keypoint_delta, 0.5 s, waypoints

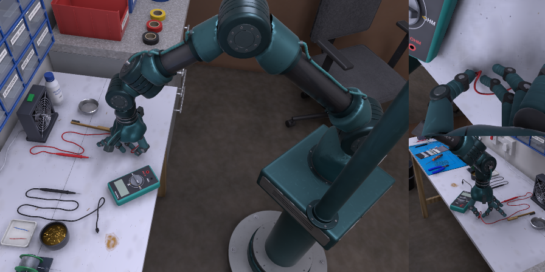R -141 881 642, 5 100 -1, -90 5 43, 17, tips 0 -12 144, 35 103 129, 12 33 147, -12 13 146, -35 103 129. Camera 1654, 7 77 63, 100 -9 0

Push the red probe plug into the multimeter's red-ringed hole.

R499498498498501497488499497t500493500i500500500m500485500r500506500l500500499
